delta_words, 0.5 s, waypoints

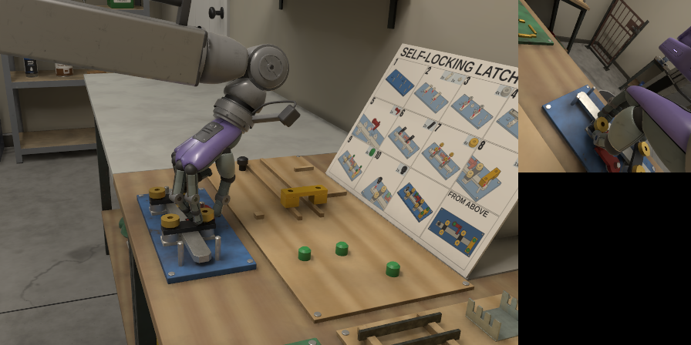R -72 329 706, 0 100 -1, -79 0 -61, 23, tips 16 27 122, 24 65 123, 6 65 123, -7 29 65, -16 31 57. Base. Camera 376, 1 35 94, 100 -3 0

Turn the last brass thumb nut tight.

R right 0 ccw 4 open 5t500497500i500502500m500504500r500500501l500500502 B500500500
